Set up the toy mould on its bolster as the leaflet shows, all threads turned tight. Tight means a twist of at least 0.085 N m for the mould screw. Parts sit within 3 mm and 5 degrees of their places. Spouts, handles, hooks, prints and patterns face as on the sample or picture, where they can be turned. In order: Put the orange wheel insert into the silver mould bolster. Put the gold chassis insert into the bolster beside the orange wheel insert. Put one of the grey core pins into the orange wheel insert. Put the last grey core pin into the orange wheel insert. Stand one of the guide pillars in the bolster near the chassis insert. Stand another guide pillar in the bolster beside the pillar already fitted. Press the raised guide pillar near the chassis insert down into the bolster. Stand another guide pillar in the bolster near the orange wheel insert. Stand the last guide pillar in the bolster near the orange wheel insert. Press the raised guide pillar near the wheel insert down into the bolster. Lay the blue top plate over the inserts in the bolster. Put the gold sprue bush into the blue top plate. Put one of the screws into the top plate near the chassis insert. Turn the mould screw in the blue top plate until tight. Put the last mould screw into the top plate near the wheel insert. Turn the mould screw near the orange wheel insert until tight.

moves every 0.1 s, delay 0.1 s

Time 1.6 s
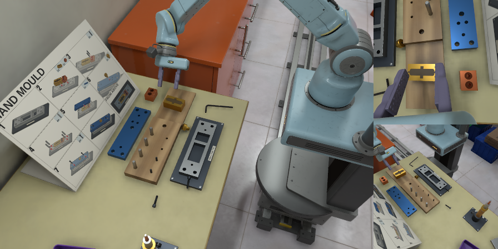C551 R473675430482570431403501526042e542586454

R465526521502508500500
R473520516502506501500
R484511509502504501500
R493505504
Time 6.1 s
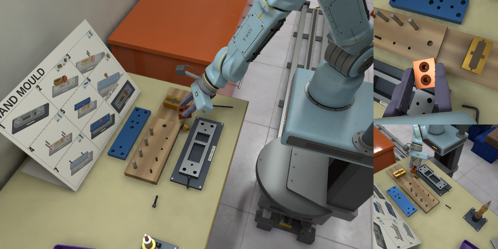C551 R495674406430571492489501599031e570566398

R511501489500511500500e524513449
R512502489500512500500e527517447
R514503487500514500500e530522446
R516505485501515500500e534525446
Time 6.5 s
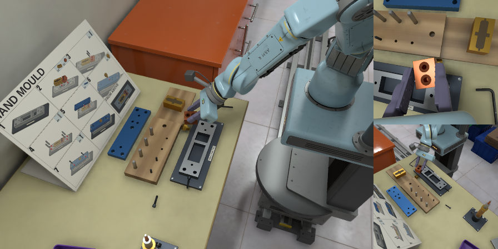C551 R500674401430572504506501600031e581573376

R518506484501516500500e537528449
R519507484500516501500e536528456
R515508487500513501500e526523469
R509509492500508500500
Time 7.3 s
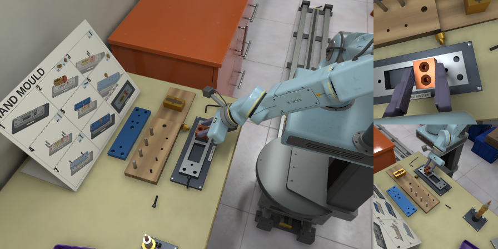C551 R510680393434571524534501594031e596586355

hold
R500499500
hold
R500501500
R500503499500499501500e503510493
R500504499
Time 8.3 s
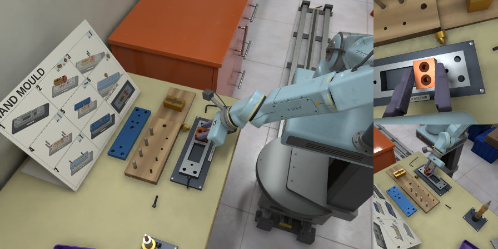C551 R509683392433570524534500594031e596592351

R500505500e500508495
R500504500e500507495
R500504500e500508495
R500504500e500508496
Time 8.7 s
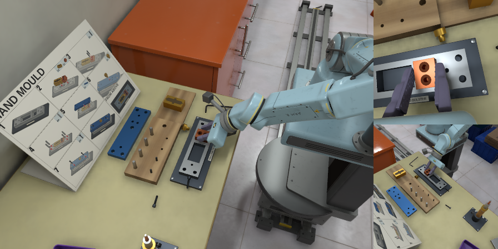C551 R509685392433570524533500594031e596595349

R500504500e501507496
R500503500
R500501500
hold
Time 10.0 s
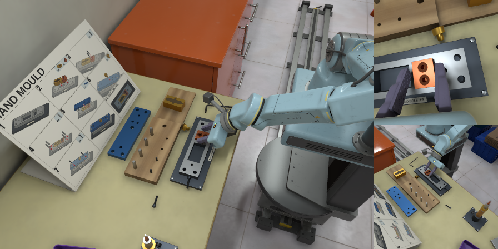C551 R510686393433570523534501594038e597598348

R500497500
R500495500
R500493500e503496501
R499492502500500500508e503497501
R495495509
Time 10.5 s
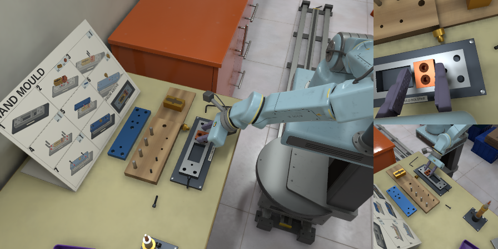C551 R509684393433570523534501594038e598596348

R489498518
R482499530500501499500
R477499539499502499500
R474500542499502499500
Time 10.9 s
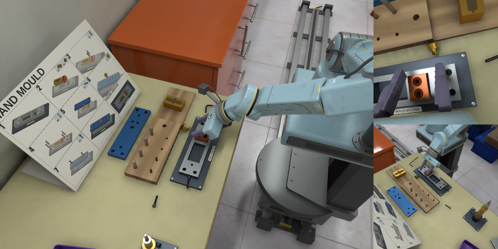C551 R504682403434571524534500594046e587596353

R474499543499502499500
R474499543499502499500
R476499541499502499500
R480499534
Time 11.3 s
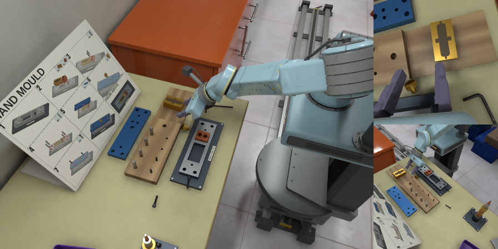C551 R493682421436572525537501593046e569595364

R486499523500501499500
R493499512
hold
R500500500
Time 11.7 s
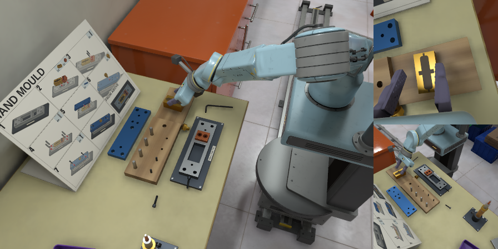C551 R487682430437573526539501592046e563594369

hold
R500501500
R500504500
R500508499500500501500
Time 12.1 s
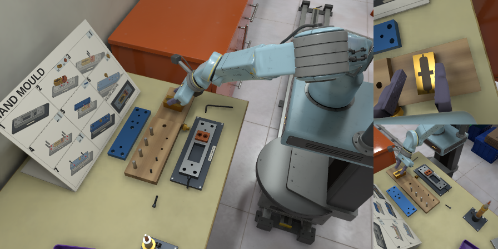C551 R487682430437573526539501592046e563595368

R500510499
R500510498
R499508498
R499505498
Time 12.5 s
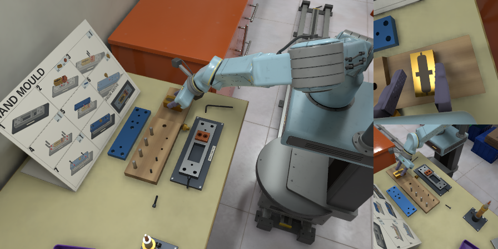C551 R487686430436572526539501592046e562600366

R500502499
hold
hold
R500500500500500500460
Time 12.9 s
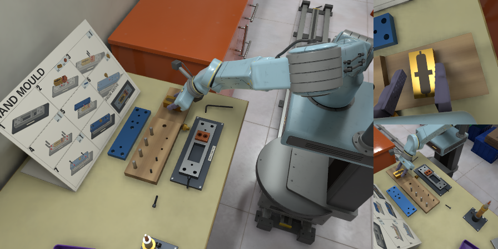C551 R487687429436572526539501592046e562601366

R500500500500500500460
R500500500500500500460
R500500500500500500464
hold
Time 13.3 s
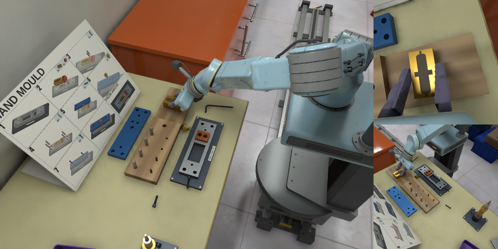C551 R487687429436572526539501592035e562601366

hold
hold
hold
R500497500
R500494500
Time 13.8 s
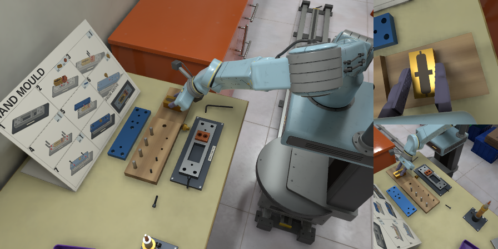C551 R487687429436572526539501592035e562601366

R500490500
R500488500
R501490495499496500500
R502493490499492501500
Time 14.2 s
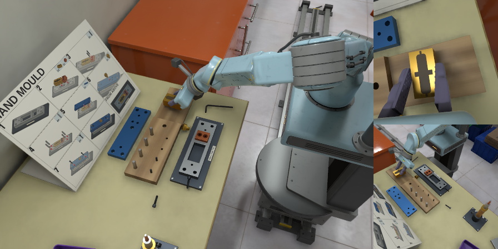C551 R487683429436573526538501592035e563596368

R503495484500487501500
R503494480500483500500
R503493478500482500500
R504494479500482501500
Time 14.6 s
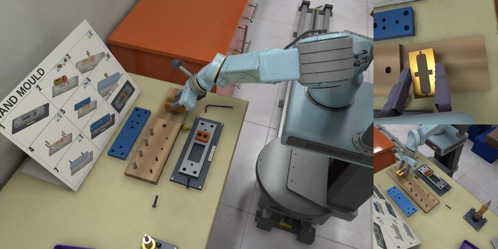C551 R488681422432572512518501598035e566594366

R505495477500481501500
R504495478500481500500
R504496478500482500500
R505497478499482500500
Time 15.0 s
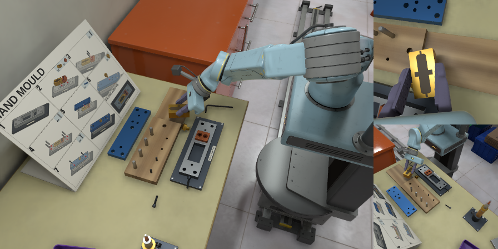C551 R490679412431572493490500600035e568592367

R505497478499481500500
R505497479500481500500
R505497478500482500500
R505497478500482500500e498494506
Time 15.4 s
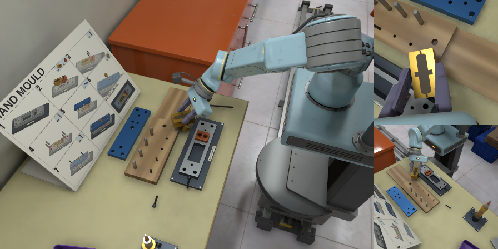C551 R492679403436572474463500593035e567588371

R505497479500481500500e497495507
R506497478500481500500
R506497479499482500500
R506497479499482500500
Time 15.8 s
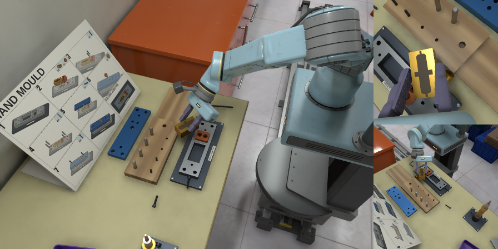C551 R494678393445572458439500579035e566585374

R505498480500482500500
R506498479500481500500
R506499479500481500500
R506500479500481500500
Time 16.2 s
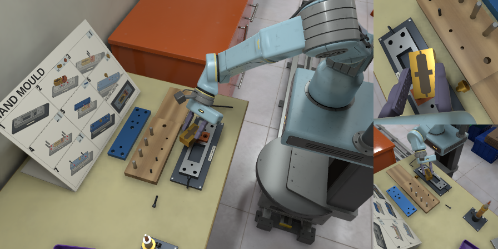C551 R497677384459572445419499559035e565584377

R506501480499482500500
R506502483499484500500
R504504487500488500500
R502505493500493500500
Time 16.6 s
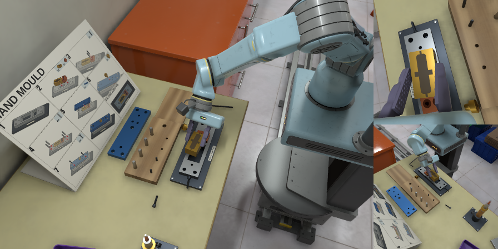C551 R499679376474572436407499537035e562584379

R501505498
R501504499e498506496
R501502500500500499500
R500500500
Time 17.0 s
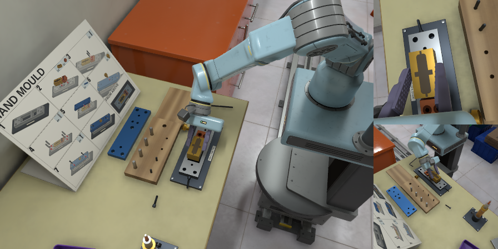C551 R500681374476572435406499533035e561586378

hold
hold
hold
R501501501
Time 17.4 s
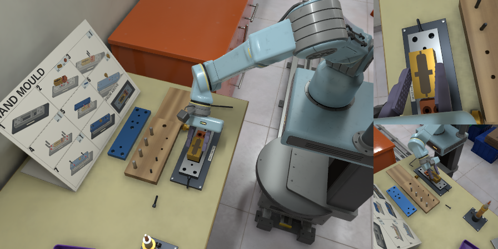C551 R499681374477573435406500533035e561586378

R501503501
R501504501
R501504500
R501504500
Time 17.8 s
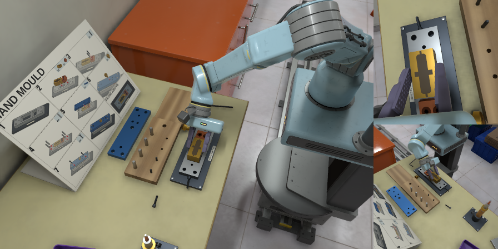C551 R500683375477573435406500533035e560587378

R500505500
R500505501
R500504500
R500504500
